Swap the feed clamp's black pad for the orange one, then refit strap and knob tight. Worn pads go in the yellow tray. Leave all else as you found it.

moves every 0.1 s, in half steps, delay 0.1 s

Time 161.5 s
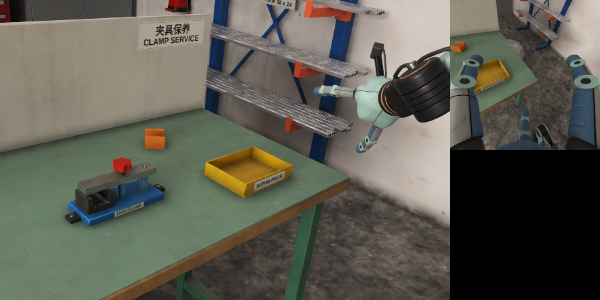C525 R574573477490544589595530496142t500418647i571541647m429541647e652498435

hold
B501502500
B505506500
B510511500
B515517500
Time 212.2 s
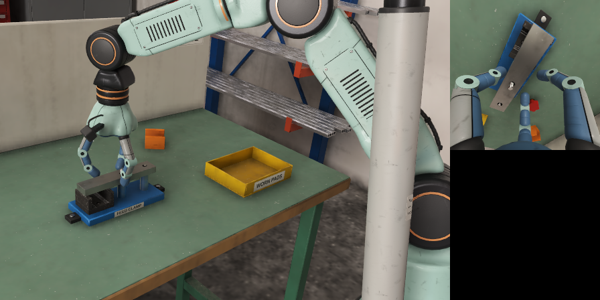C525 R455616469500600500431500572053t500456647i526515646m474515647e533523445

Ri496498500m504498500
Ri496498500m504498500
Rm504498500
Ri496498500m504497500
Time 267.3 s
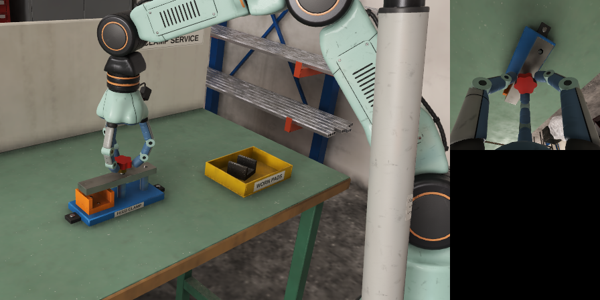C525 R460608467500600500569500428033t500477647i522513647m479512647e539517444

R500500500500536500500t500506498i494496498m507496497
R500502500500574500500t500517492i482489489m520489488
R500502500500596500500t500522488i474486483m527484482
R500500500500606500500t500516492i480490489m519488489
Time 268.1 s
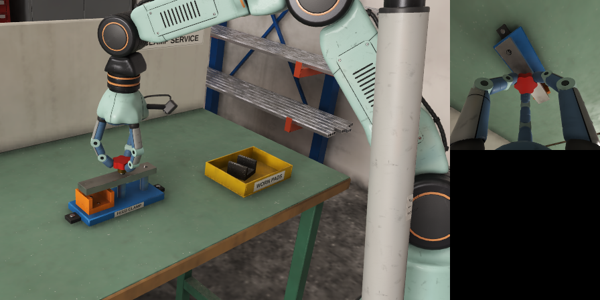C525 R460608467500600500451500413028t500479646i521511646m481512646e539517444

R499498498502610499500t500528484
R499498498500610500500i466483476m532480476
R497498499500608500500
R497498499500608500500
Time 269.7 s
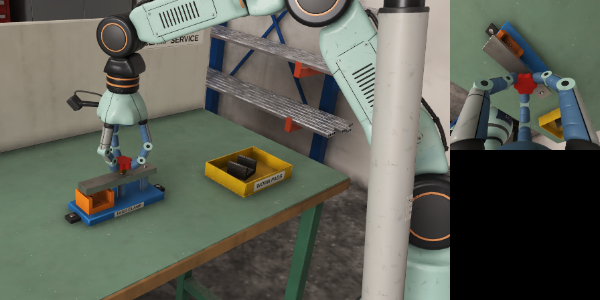C525 R460609466500600500556500583027t500479646i519511646m480511646e539518444

R499498503502602499500t500508497i490495496m510494496
R499498503500588500500t500499500i501500500m499500500
R501498502500554500500t500497500i503501500m498501500
Rt500495500i504502500m496502500
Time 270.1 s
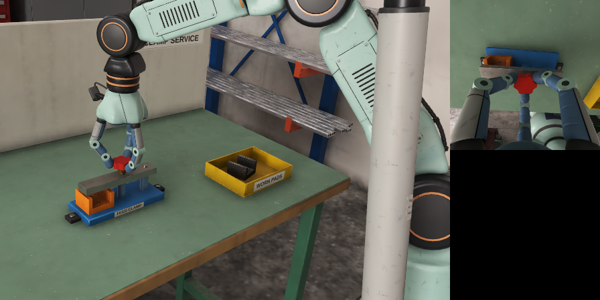C525 R460609467500600499596500527031t500477647i521512646m479512647e539518444

Rt500487499i511507500m490506499
Rt500487499i509506500m490506499
Rt500492500i506504500m494504500
hold
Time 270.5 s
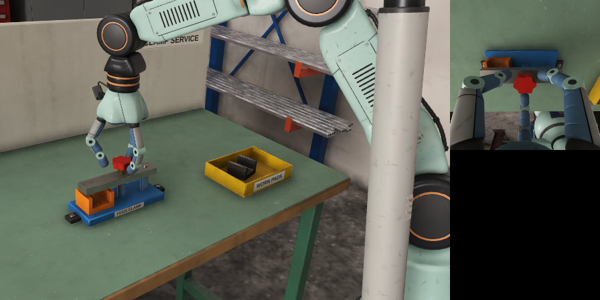C525 R460608467500600500597500524053t500465646i529517646m470517646e539518444

R500500500500494500500t500501500
R500500500500460500500t500501500
R500500500500422500500
R500500500500402500500
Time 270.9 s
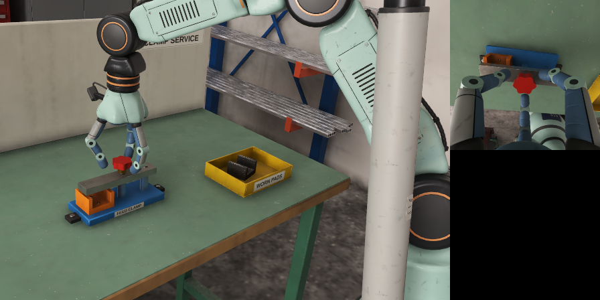C525 R460608467500600500590500544054t500465646i530518646m469517647e539518444

R500500500500394500500
R499500498498392501500
R499500498498392501500
R500500500498392501500
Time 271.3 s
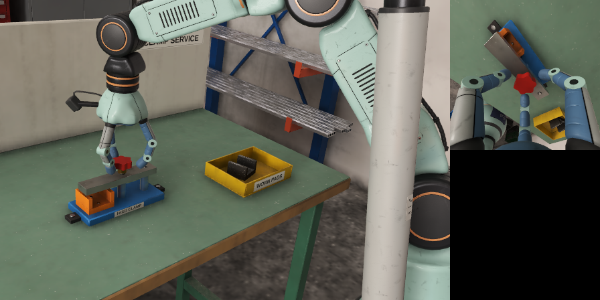C525 R460608467500600500531500595054t500465646i530518646m469517647e539518444

R500500500500390500500
R501500502500392500500
R500500500498392501500
R500500500498390501500
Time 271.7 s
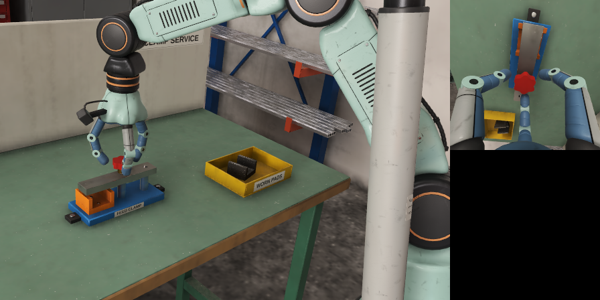C525 R460608467500600500450500587054t500465646i530518646m469517647e539518444

R500500500500392500500
R500500500500390500500
R500500500500392500500
R500500500500390500500
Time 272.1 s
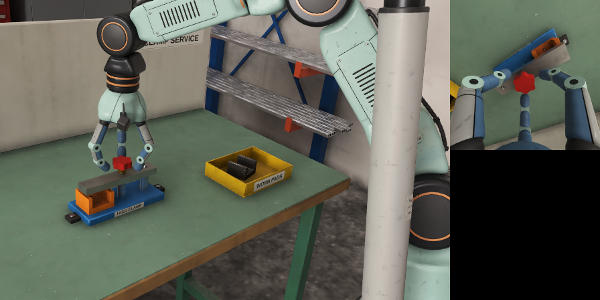C525 R460608467500600500402500522054t500465646i530518646m469517647e539517444

R500500500500390500500
R500500500498390501500
R500500500498390501500
R500500500500392500500
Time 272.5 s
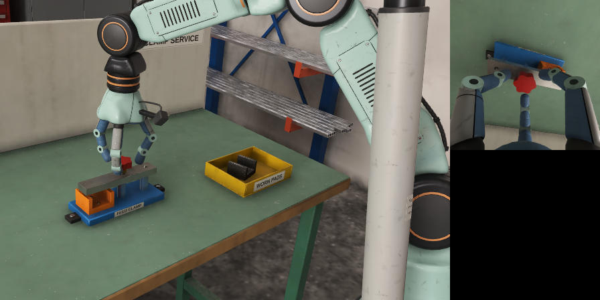C525 R460608467500600500419500442054t500465646i530518646m469517647e539517444

R500502500500392500500
R500502500500392500500
R500500500501392502500
R500498500501390502500
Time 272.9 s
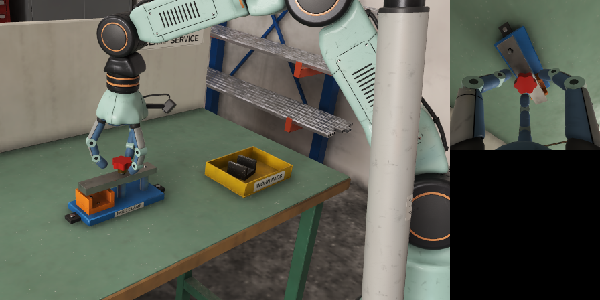C525 R460609467500600500487500401054t500465646i530518646m469517647e539518444

R500498500500390500500t500506500i496497500m506497500
R500500500500398500500t500512500i490494500m511494500
R500502500500410500500t500512500m511494500
R500500500500444500500t500512500i490494500m511494500
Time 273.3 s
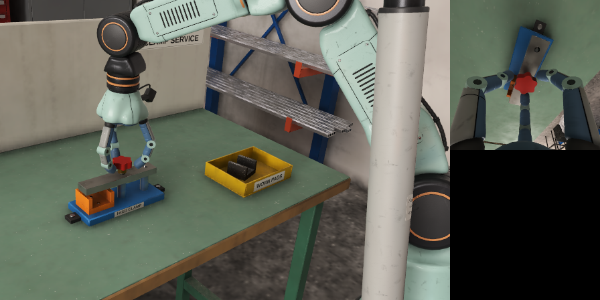C525 R460608467500600500562500422040t500472647i525514646m475514647e539517444

R500500500500488500500t500505500i496498500m505497500
R500500500500538500500t500501500i499499500m503499499
R500500500500578500500t500510495i486492493m515491492
R500502500500600500500t500520489i474486484m526484483
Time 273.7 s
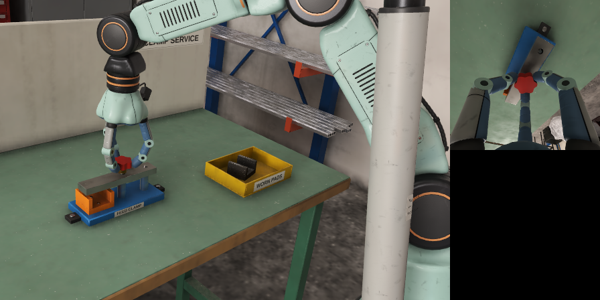C525 R460608467500600500558500419032t500477647i522512647m480512648e539517444

R500500500500606500500t500525486i468483479m531481478
R500498500500608500500t500526485i467483477m532480476
R500498500500608500500t500526485i466482477m532480476
R500498500500608500500i466482476
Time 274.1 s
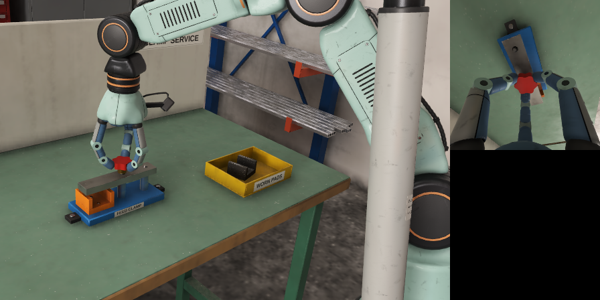C525 R460609467500600500472500404028t500479646i521511646m482512646e539517444

R500498500500610500500
R499498498500608500500i466483476
R499498498500608500500
R499498498500612500500
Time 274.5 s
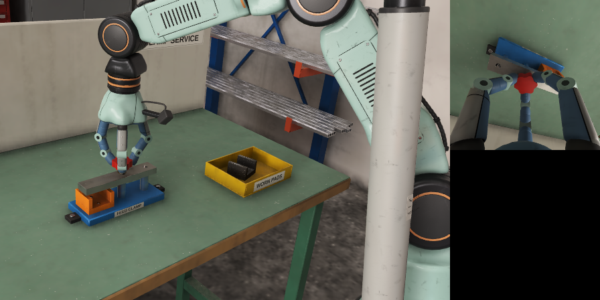C525 R460609467500600500415500447028t500479646i521511646m482511646e539517444

R497498499500608500500
R497498499500608500500
R497498499500610500500
R497498499500610500500
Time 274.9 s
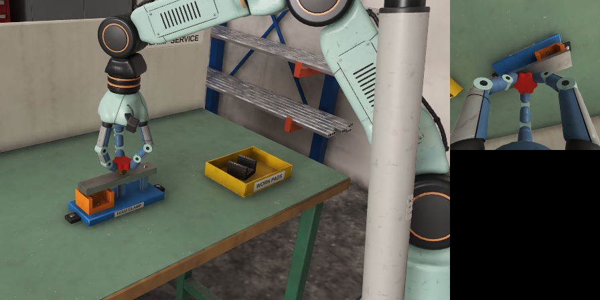C525 R461609467500600500404500527028t500479646i520511646m481511646e539517444

R497498499500610500500
R496498501500610500500
R497498502500608500500
R497498502500610500500
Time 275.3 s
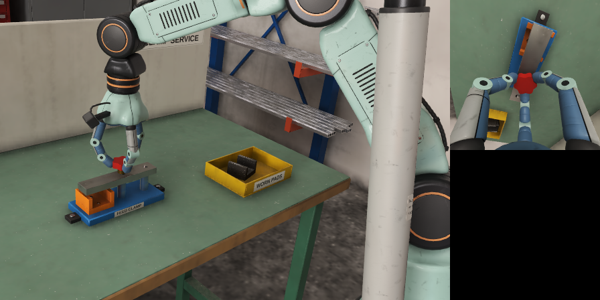C525 R460609467501600500456500590028t500479646i520511646m481511646e539518444

R498498501501610502500
R498498501501608502500
R498498501500608500500
R497498502502610499500
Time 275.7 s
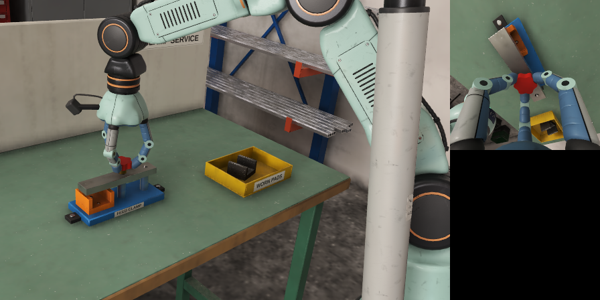C525 R460609466500600500536500593028t500479646i519511645m481511646e539517444

R499498503502610499500t500521490i474487485m526484484
R499498503500602500500t500507497i491495496m510494496
R499498503500592500500t500499500i501500500m499500500
R499498503500554500500t500497500i503501500m498501500
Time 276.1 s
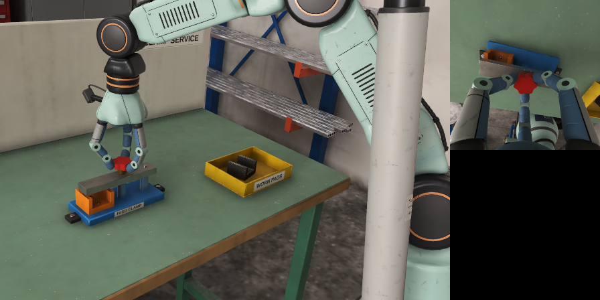C525 R460609467500600499592500539029t500478646i520512646m480511647e539518444

R498500501500518500500t500495500i504502500m497502500
R500500500t500488500i511506500m490506499
Ri508505500m489507499
Rm492505499
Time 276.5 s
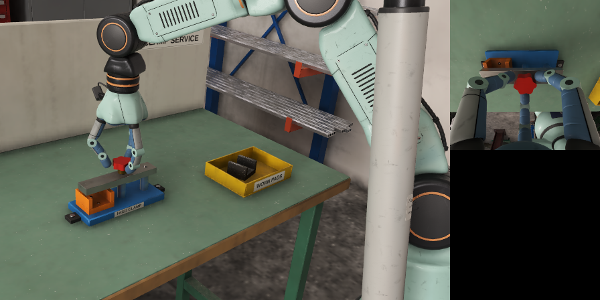C525 R460609467500600499597500523049t500467646i528516646m472516646e539518444

R500500500t500498500i502501500m498502500
R500500500500494500500
R500500500500460500500
R500500500501422502500m501499500
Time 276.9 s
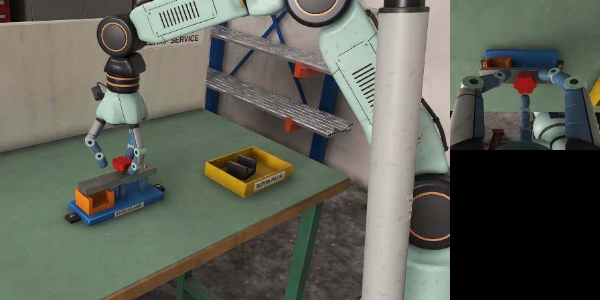C525 R460609467500600499593500536054t500465646i530517646m469518646e539518444

R500500500501402502500
R500500500500394500500
R500500500500390500500
R500500500500390500500
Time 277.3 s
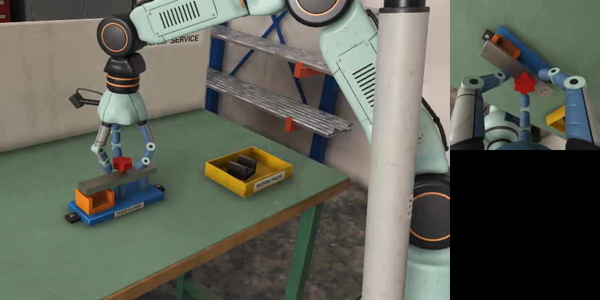C525 R460609467500600500549500587053t500465646i530517646m470517646e539518444

R500500500500392500500
R500500500500392500500
R500500500500392500500
R500500500500390500500
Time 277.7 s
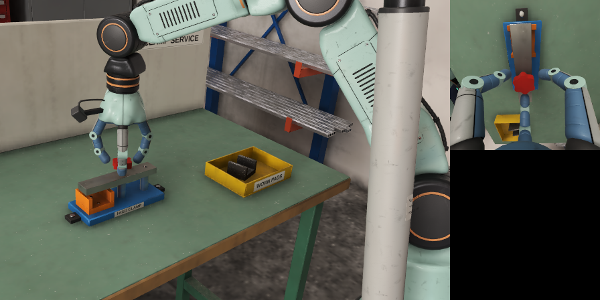C525 R460609467500600501469499595053t500465646i530517646m470517646e539517444

R500500500499392498500
R500500500499392498500
R500500500498392501500
R500500500498390501500
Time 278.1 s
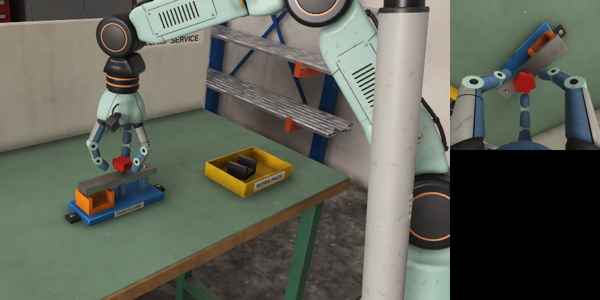C525 R460609467500600500409500541053t500465646i530517646m470517646e539518444

R500500500500392500500
R500500500500392500500
R500500500500392500500
R500500500500392500500
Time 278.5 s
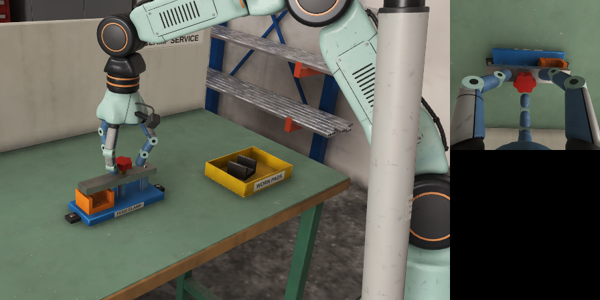C525 R460609467500600500408500460053t500465646i530517646m470517646e539518444

R500500500500392500500
R500500500500392500500
R500500500498392501500
R500500500498392501500
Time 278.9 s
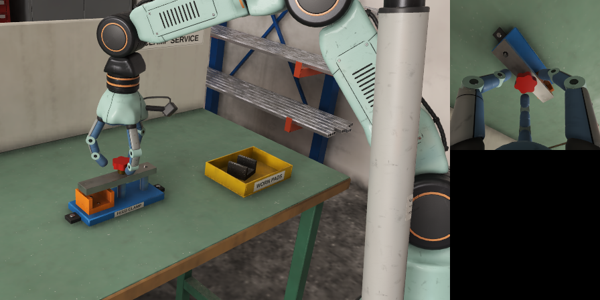C525 R460609467500600500478500403053t500465646i530517646m470517646e539518444

R500500500500392500500
R500500500501392502500t500505500i496498500m505497500
R500500500501394502500t500512500i491495500m510494500
R500500500500410500500i491495500m510494500
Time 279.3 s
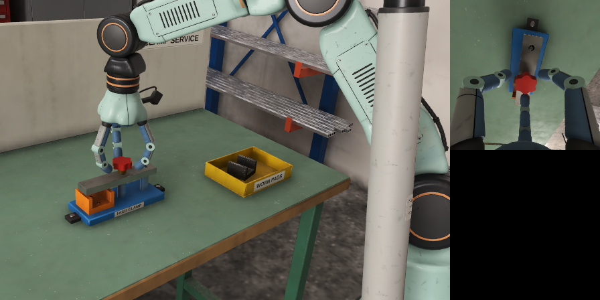C525 R460609467500600500547500412049t500467646i529516646m471516646e539518444

R500500500500444500500t500512500i490495500m510494500
R500500500500488500500t500505500i495497500m504498500
R500500500500538500500t500502500i501501500m500501500
R500502500500578500500t500510495i488493494m514492493
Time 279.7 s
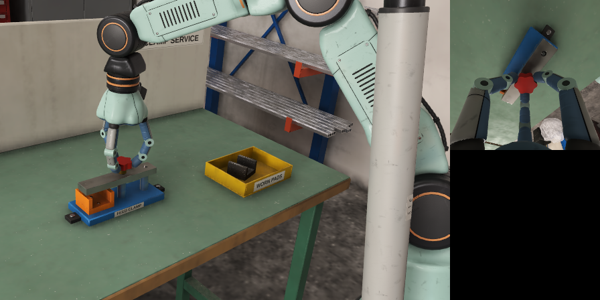C525 R460609467500600500570500429031t500478647i522512647m479512647e539518444

R500502500500598500500t500520490i474486485m526484484
R502500499500608500500t500527484i465481476m534479475
R502498499500608500500
R500498500499610498500m532480476
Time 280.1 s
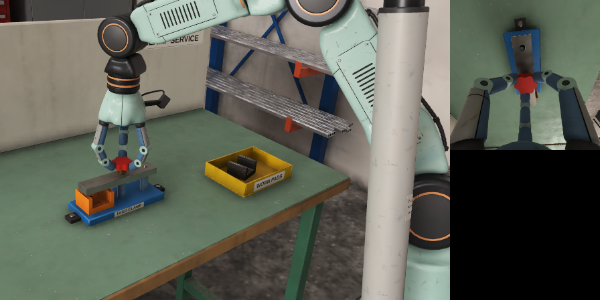C525 R460609467500600500503500400028t500479646i521511646m481511646e539517444

R500498500499610498500i467483477
R499498498500610500500
R499498498502612499500
R499498498500610500500
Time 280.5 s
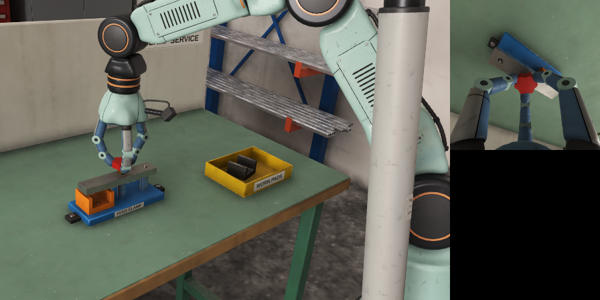C525 R460609467500600500428500431028t500479646i521511646m481511646e539517444

R497498499500608500500
R497498499500608500500
R497498499500610500500
R497498499500608500500
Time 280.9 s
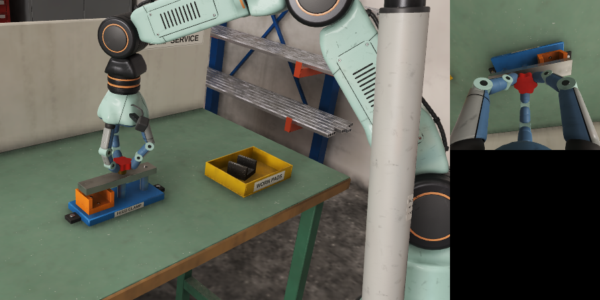C525 R461609467500600500400500507028t500479646i521510646m481511646e539518444

R497498499500610500500
R497498499500610500500
R496498501502610499500
R497498502502608499500
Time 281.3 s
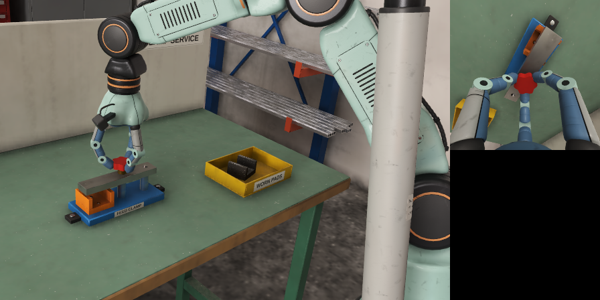C525 R461609467500600500438500579028t500479646i520511645m481511646e539517444

R497498502501610502500i467484478m532481477
R497498502501612502500
R497498502500610500500
R498498501500608500500
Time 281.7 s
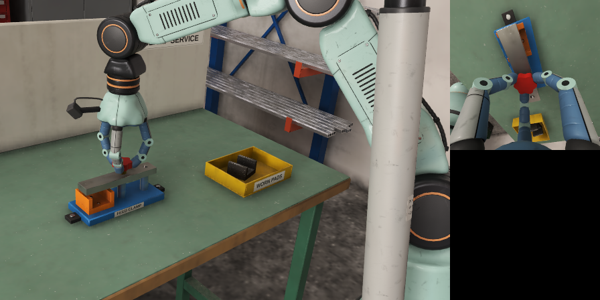C525 R460609466500600500527500596028t500479646i519511645m480510646e539518444

R499498503502608499500
R499498503502608499500t500521489i475487485m526485484
R499498503503604501500t500507497i491495496m510495496
R499498503501594502500t500499500i501500500m499500500
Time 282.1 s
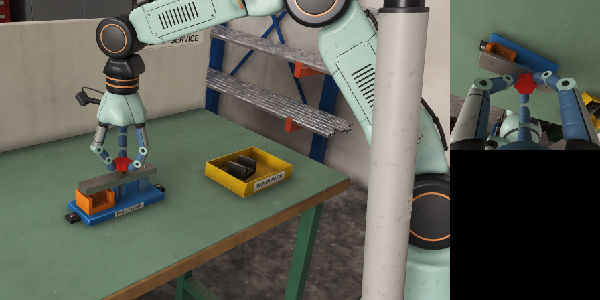C525 R460609467501600500584500555028t500479646i519512645m480510646e538518444

R501498502500556500500t500497500i503501500m498501500
Rt500495500i504502500m496502500
Rt500488500i510507500m491506500
R500500500500500500500t500488500i508505501m490507500
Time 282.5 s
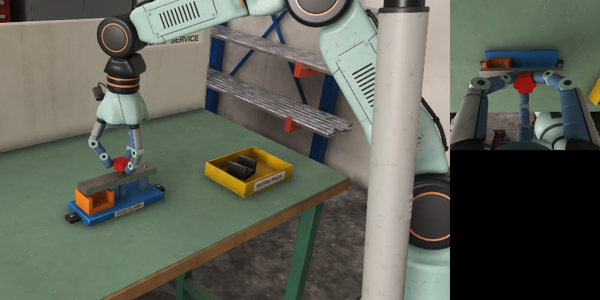C525 R460609467500600500597500523039t500472646i524514646m475513647e539518444

Rt500492500m494505500
Rt500498500m498502500
R500500500500492500500
R500500500500458500500
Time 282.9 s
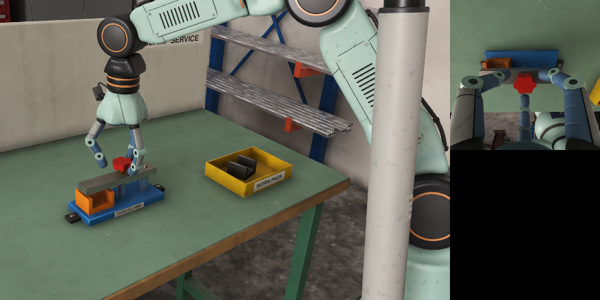C525 R460609467500600500597500524054t500465646i529517647m469518647e539518444

R500500500500422500500i501500500
R500500500500402500500
R500500500500394500500
R500500500498392501500
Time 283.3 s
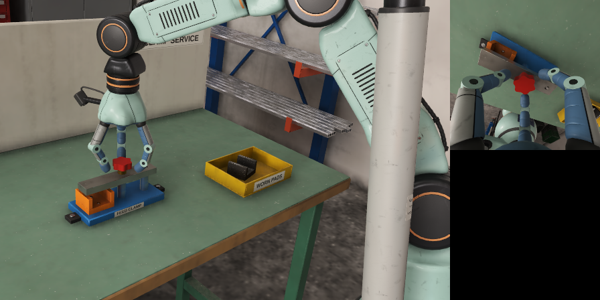C525 R460609467500600500566500575054t500465646i530517647m469517647e539518444

R499500498498390501500
R500500500500390500500
R500500500500390500500
R500500500500392500500
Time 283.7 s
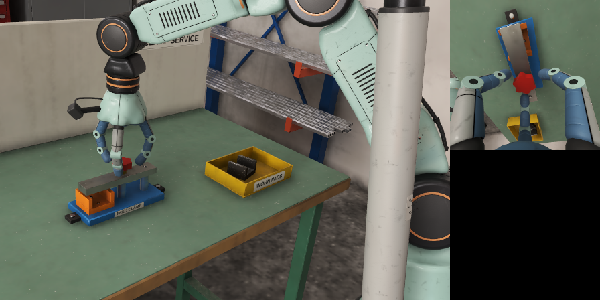C525 R460609467500600500479500598054t500465646i530517647m469517647e539518444

R500500500500390500500
R500500500498390501500
R500500500498392501500
R500500500500392500500
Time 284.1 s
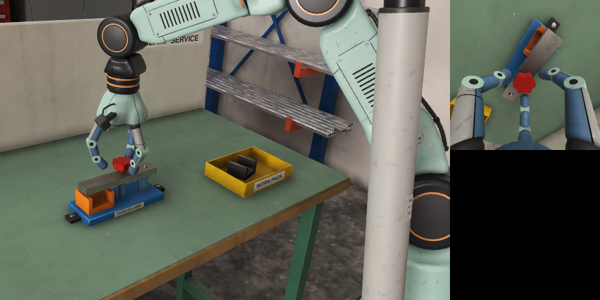C525 R460609467500600500419500559054t500465646i530517647m469517647e539517444

R500500500500390500500
R500500500500390500500
R500500500500392500500
R500500500500392500500
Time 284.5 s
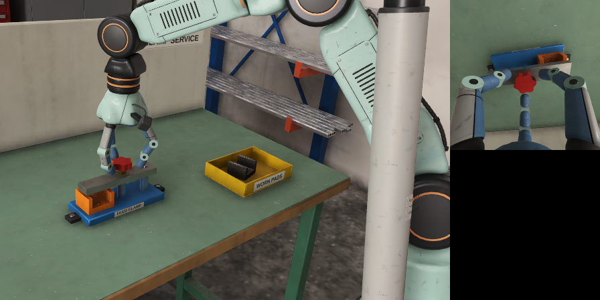C525 R460609467500600500405500470054t500465646i530517647m469517647e539517444

R500502500500392500500
R500500500500392500500
R500500500500392500500
R500500500500392500500
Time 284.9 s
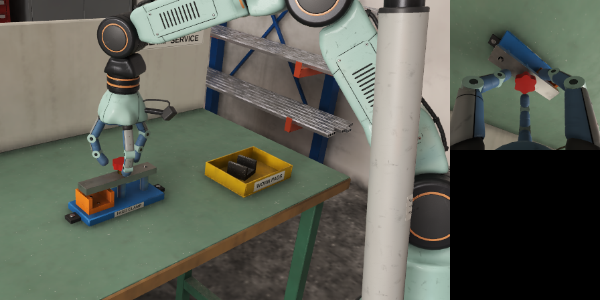C525 R460609467500600500449500414054t500465646i530517647m469517647e539518444

R500500500500390500500
R500500500498390501500
R500500500498392501500t500505500i495497500m505497500
R500500500500396500500t500511500i490494500m511494500
